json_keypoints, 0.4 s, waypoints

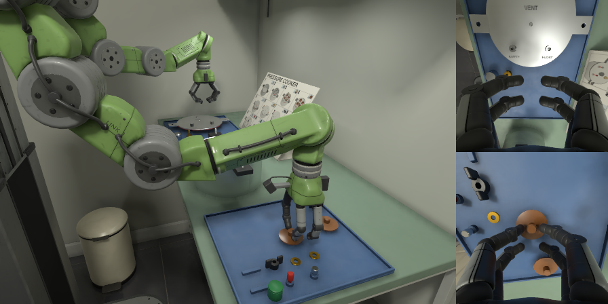R 540 -241 34, 0 0 -100, 15 99 0, 22, tips 18 -19 147, 18 19 146, -18 20 146, -18 -21 146. L 503 531 154, 0 0 -100, 100 -1 0, 24, tips 18 20 131, 18 -20 131, -18 -20 131, -18 20 131. Base. Camera 225 -689 465, 28 87 -41, 95 -31 -1
{"right": {"points": [540.3, -240.6, 153.7, 537.1, -261.5, 33.7, 543.5, -219.9, 33.6], "thumb": [17.9, -18.7, 146.5], "index": [18.4, 19.4, 146.5], "middle": [-18.4, 19.8, 146.4], "ring": [-18.4, -21.4, 146.3]}, "left": {"points": [503.7, 531.1, 273.5, 525.1, 530.6, 153.4, 481.2, 530.9, 153.6], "thumb": [18.4, 19.9, 130.7], "index": [18.4, -20.0, 130.7], "middle": [-18.4, -20.0, 130.8], "ring": [-18.4, 19.9, 130.5]}, "base": [0.0, 0.0, 0.000]}

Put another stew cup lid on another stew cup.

{"right": {"points": [539.6, -240.1, 153.2, 537.8, -254.2, 33.2, 542.0, -226.2, 33.2], "thumb": [18.4, -13.2, 146.6], "index": [18.4, 11.6, 146.5], "middle": [-18.4, 11.8, 146.4], "ring": [-18.4, -15.1, 146.3]}, "left": {"points": [503.5, 530.9, 273.7, 525.2, 530.3, 153.6, 481.0, 530.7, 153.8], "thumb": [18.4, 20.0, 130.7], "index": [18.4, -20.8, 130.7], "middle": [-18.4, -20.8, 130.7], "ring": [-18.4, 20.0, 130.5]}, "base": [-0.2, 0.2, 0.000]}
